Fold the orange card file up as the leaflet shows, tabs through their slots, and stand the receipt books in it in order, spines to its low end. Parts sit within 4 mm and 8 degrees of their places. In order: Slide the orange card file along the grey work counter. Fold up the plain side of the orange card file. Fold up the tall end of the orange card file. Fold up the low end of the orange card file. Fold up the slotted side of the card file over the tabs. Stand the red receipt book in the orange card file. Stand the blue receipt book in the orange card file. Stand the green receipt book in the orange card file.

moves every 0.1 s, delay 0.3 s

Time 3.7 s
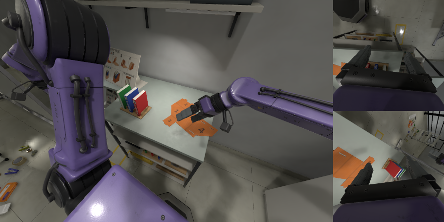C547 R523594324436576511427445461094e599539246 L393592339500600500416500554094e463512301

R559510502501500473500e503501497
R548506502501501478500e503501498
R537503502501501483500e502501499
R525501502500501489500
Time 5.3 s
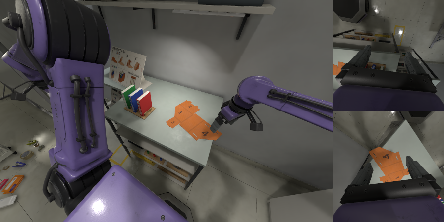C547 R562605324495599509409499458094e602540245 L393592339500600500416500554094e463512302

B519501540
L500499499 B509500519
L501499499
R501499497 L501499499
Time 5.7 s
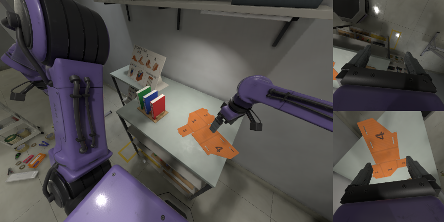C547 R562605323495600508409499458094e601540243 L392592338500600500416500554094e463512300

hold
hold
hold
hold
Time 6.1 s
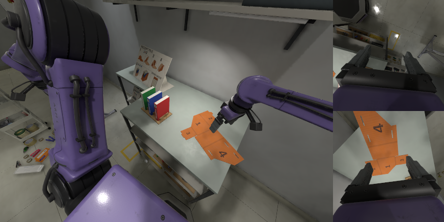C547 R562605324495599509409499458094e602540244 L392592339500600500416500554094e463512301

L500499499
hold
hold
hold
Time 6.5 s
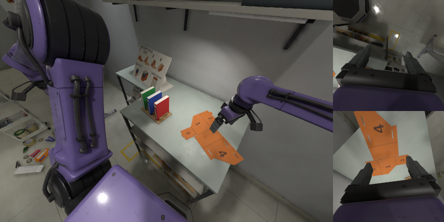C547 R562605323495599509409499458094e602540243 L393592339500600500416500554094e463512301

L508500507
L517500514
L532500526
L543500536e523507503
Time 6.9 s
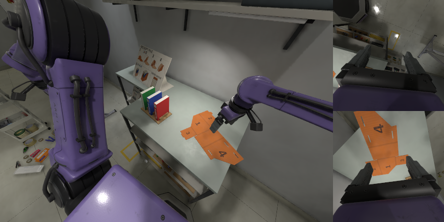C547 R562605323495599509409499458094e602540244 L393592339500600500416500554094e463512301

L554500545e526510504
L560500550499500499500e526512505
L566501550e525512504
L569501547e524512503
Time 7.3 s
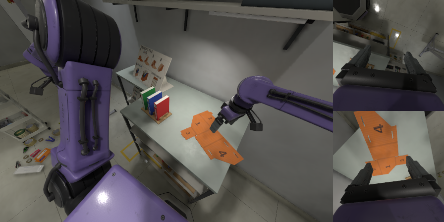C547 R562605324495599509409499458094e602540244 L403592348500600500416500554094e468513301

L573501541e526511499
L576501535e526511496
L580502526500500498500e525508490
R500501500 L582503517e515499483
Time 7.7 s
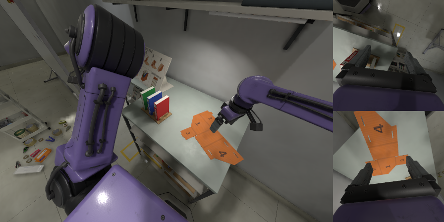C547 R562605323495599509409499458094e602540244 L425592364500600499416501554094e477517302

R499508502 L584504508e504490477
R498516505500500500496 L584504501e495484474
R498524508 L584503496e490484477
R498528510500500500494 L584503494500501499500e489487483
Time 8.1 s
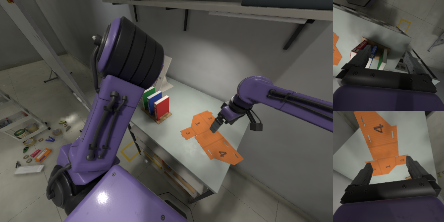C547 R562605323495599509409499458094e602540244 L451593372501600498416502554094e485520300

R498531510 L584503492e491491490
R498531510 L584504492e493495497
R498531509 L584506491e496499503
R498531508 L582510492500500498500e501504509
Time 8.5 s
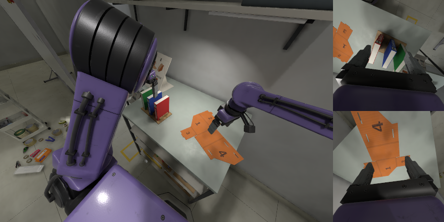C547 R562613326495600508409499458088e601543247 L479595371501600498416501554094e483515292

R498530506 L576521492e504509516
R499530505501500500497 L566534494e507514522
R499529503501500500497 L551549495e508518525
R499528502 L536559497
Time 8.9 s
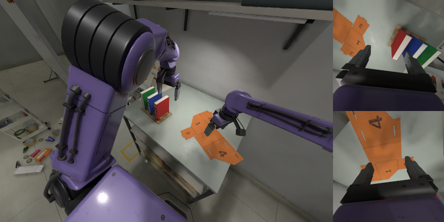C547 R561623329495600508409499458088e600548251 L506597368501600498416502554094e483515292

R499528501 L521565498
R499527500 L512568499
R500526500 L506567500
R500522500 L504564500
